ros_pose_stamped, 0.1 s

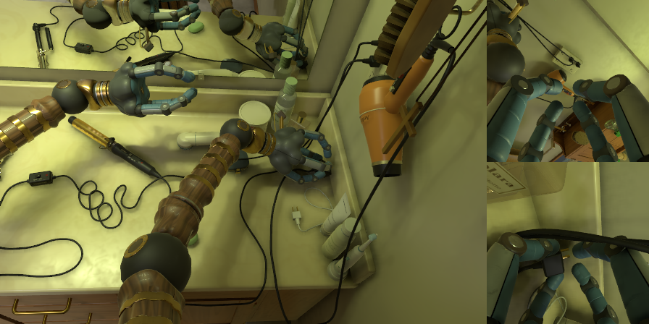R 883 -353 62, 29 -87 -40, -70 -48 53, 32, tips 0 -30 179, 23 0 176, 0 22 176, -32 9 179. L 824 26 272, 31 -93 19, 94 34 11, 28, tips 0 24 179, 24 0 179, 0 -24 179, -24 0 179. Base. Camera 266 -212 852, 56 8 -82, 28 -96 10
right_pose: {position: {x: 0.8825, y: -0.3534, z: 0.0625}, orientation: {x: 0.795, y: -0.259, z: 0.325, w: 0.441}}
right_gripper: {position: 0.0321}
right_thumb: {thumb_x: 0.0000, thumb_y: -0.0299, thumb_z: 0.1787}
right_index: {index_x: 0.0228, index_y: -0.0004, index_z: 0.1756}
right_middle: {middle_x: -0.0001, middle_y: 0.0218, middle_z: 0.1758}
right_ring: {ring_x: -0.0318, ring_y: 0.0094, ring_z: 0.1785}
left_pose: {position: {x: 0.8243, y: 0.0264, z: 0.2724}, orientation: {x: 0.399, y: 0.496, z: -0.416, w: 0.649}}
left_gripper: {position: 0.0277}
left_thumb: {thumb_x: 0.0000, thumb_y: 0.0235, thumb_z: 0.1790}
left_index: {index_x: 0.0242, index_y: 0.0000, index_z: 0.1790}
left_middle: {middle_x: 0.0003, middle_y: -0.0238, middle_z: 0.1790}
left_ring: {ring_x: -0.0241, ring_y: -0.0001, ring_z: 0.1788}
base: {forward: 0.0000, left: 0.0000, turn_left: 0.000}

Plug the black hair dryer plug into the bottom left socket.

right_pose: {position: {x: 0.8827, y: -0.3541, z: 0.0623}, orientation: {x: 0.795, y: -0.258, z: 0.325, w: 0.443}}
right_gripper: {position: 0.0318}
right_thumb: {thumb_x: 0.0000, thumb_y: -0.0266, thumb_z: 0.1776}
right_index: {index_x: 0.0263, index_y: -0.0004, index_z: 0.1777}
right_middle: {middle_x: -0.0001, middle_y: 0.0253, middle_z: 0.1778}
right_ring: {ring_x: -0.0260, ring_y: 0.0001, ring_z: 0.1770}
left_pose: {position: {x: 0.8244, y: 0.0264, z: 0.2723}, orientation: {x: 0.400, y: 0.497, z: -0.416, w: 0.649}}
left_index: {index_x: 0.0239, index_y: 0.0000, index_z: 0.1789}
left_middle: {middle_x: 0.0003, middle_y: -0.0243, middle_z: 0.1788}
left_ring: {ring_x: -0.0241, ring_y: 0.0001, ring_z: 0.1789}
base: {forward: 0.0001, left: -0.0002, turn_left: 0.000}
